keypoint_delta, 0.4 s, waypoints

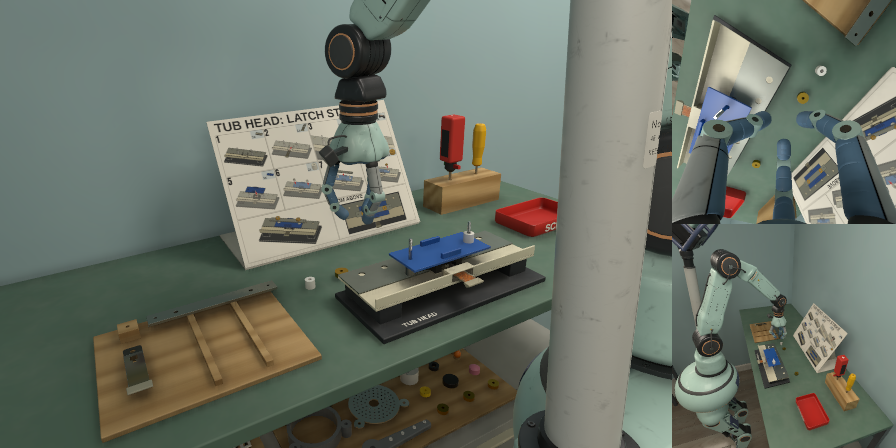R 27 280 718, -2 100 1, -48 -1 88, 34, tips 0 -25 147, 21 13 147, -21 12 146. Base. Camera 422, -2 39 92, 100 4 0

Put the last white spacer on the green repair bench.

R660493510504500495499500502t500500500i500500500m500500500
